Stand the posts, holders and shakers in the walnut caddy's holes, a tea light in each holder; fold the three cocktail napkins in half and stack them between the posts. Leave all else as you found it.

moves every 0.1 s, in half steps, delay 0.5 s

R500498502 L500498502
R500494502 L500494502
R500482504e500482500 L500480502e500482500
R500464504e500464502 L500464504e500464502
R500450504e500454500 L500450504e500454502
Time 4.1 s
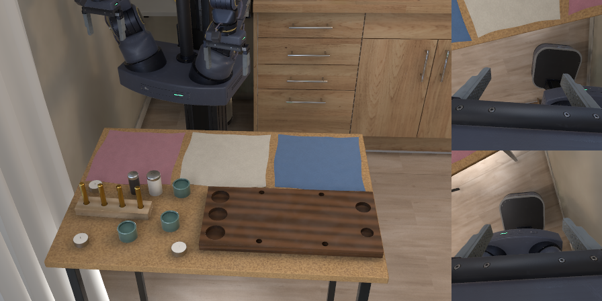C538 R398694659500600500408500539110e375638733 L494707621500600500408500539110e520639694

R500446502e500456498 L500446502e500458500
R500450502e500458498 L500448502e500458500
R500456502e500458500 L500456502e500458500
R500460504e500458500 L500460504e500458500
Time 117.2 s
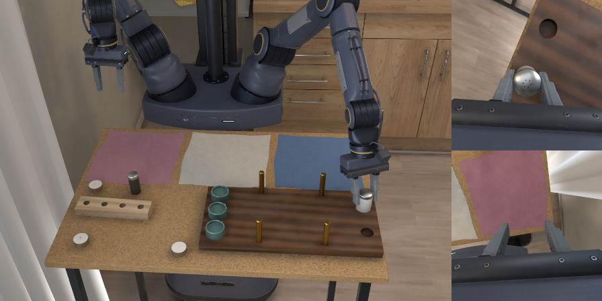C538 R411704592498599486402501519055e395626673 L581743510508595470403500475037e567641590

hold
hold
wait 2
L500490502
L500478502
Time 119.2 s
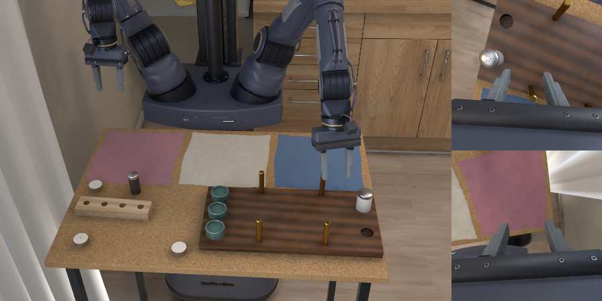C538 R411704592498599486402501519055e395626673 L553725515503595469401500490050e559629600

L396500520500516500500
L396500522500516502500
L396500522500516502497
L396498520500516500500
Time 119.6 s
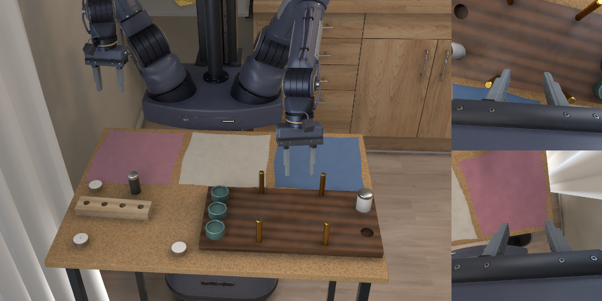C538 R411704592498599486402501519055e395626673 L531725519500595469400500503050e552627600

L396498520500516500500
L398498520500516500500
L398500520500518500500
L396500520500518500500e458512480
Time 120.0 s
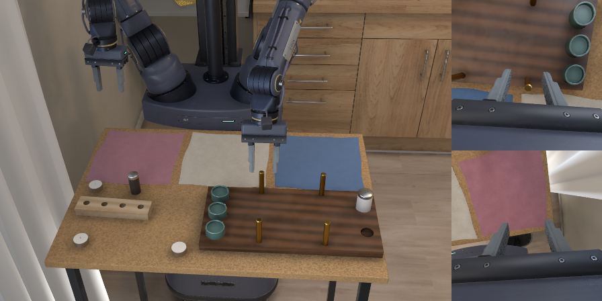C538 R411704592498599486402501519055e395626673 L511725523496595469401500513047e545626598

L394498520500516500500
L398498520500516500500
L398498522500516502500
L396500522500516502500
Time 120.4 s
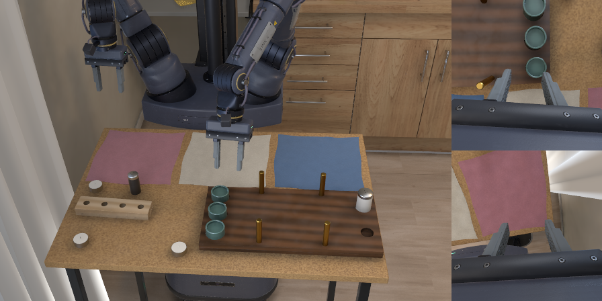C538 R411704592498599486402501519055e395626673 L485725527492595470404501527047e535627595

L396500522500516500500
L396498520500518500500
L400498520498516500500
L402500520498516502500
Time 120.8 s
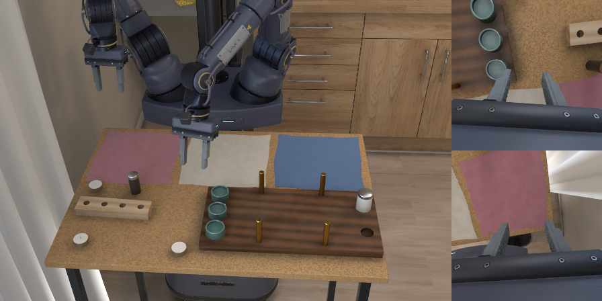C538 R410704592498599486402501519055e395626673 L463725531489595472407500538047e524630591

L414502518500514502500
L430508516500512502500
L458524510500508500500
L482536506
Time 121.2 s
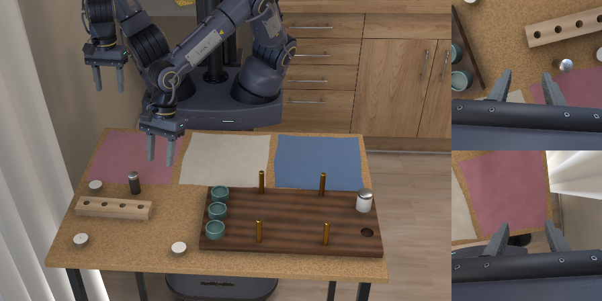C538 R410704592498599486402501519055e395626673 L443725535486595473412501548047e511635589

L498534502
L502522502
L502510500
hold
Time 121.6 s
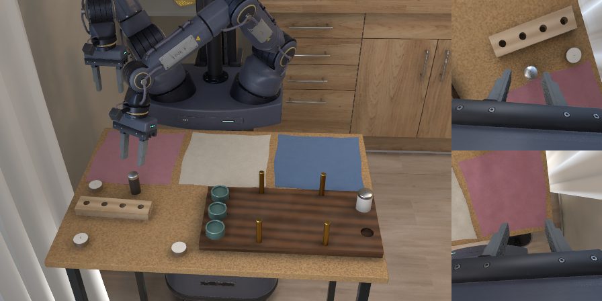C538 R410704592498599486402501519055e395626673 L428729538484595475417501555047e501641588

hold
hold
hold
hold
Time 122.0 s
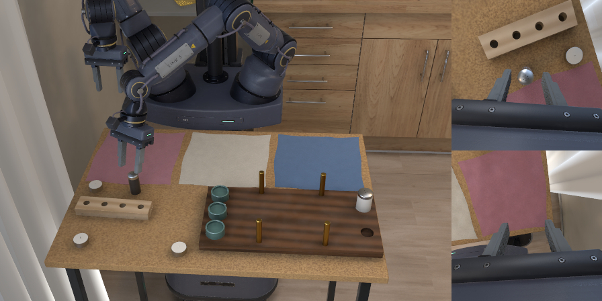C538 R410704592498599486402501519055e395626673 L427734538484595474417501555047e499643587

L506498502
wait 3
L502506502
L502514502500500502497
L502526504
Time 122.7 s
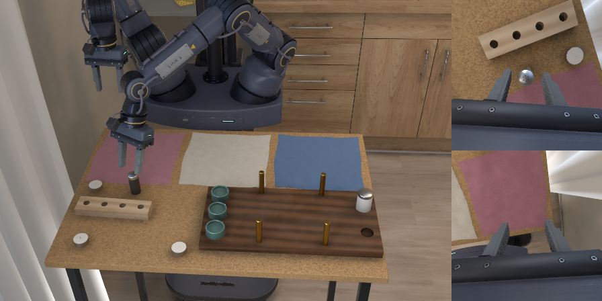C538 R410704592498599486402501519055e395626673 L428734538484595474417501555047e499643587

L502534504
L502538504
L502536502
L502528502
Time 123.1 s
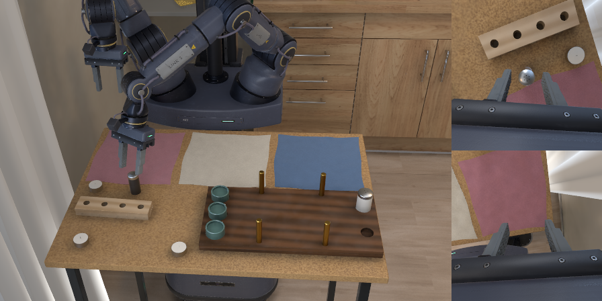C538 R410704592498599486402501519055e395626673 L428735538483595474417500555047e499643586

L502518502
L502506502
hold
hold
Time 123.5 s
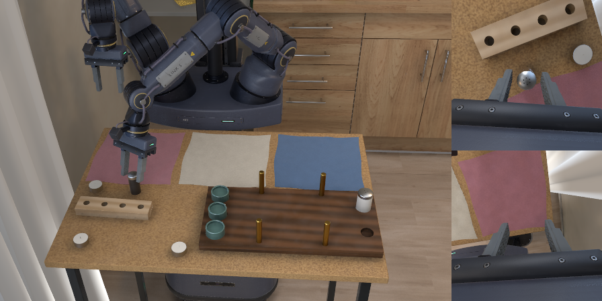C538 R410704592498599486402501519055e395626673 L428744538483595475417500555044e497646585

L502498502498500500494
hold
hold
hold
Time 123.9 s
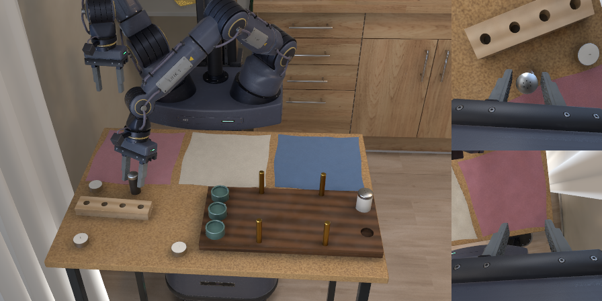C538 R410704592498599486402501519055e395626673 L428746538483595474417500555044e496647584

hold
L502498502500500502494
hold
L502498502500500500494
hold
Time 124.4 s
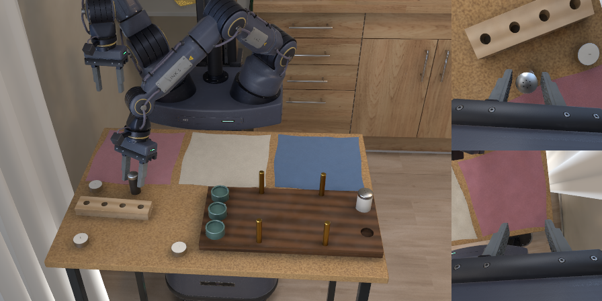C538 R410704592498599486402501519055e395626673 L428746538483595474417500555040e496647585

L502498502500500500494
hold
L502498502500500500494
hold
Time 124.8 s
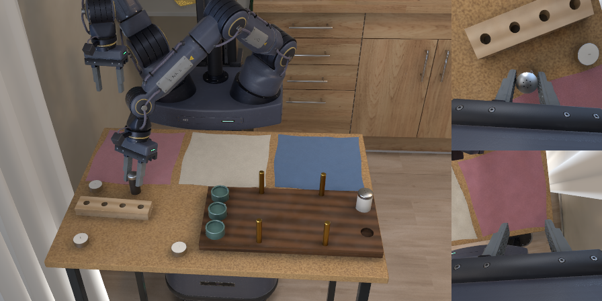C538 R410704592498599486402501519055e395626673 L428746538482595474417500555030e496647585

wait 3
L502490502
L502478502
L502462502
L502450502
L502436502e522480504
L502422500
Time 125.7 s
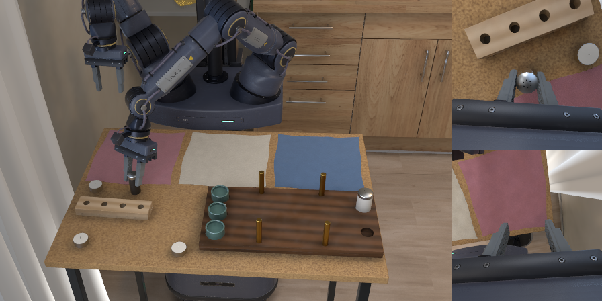C538 R410704592498599486402501519055e395626673 L428745538483595474417500555029e496647585

L510412498
L520410496500498500500
L552436484500492500500
L582470474500486500500
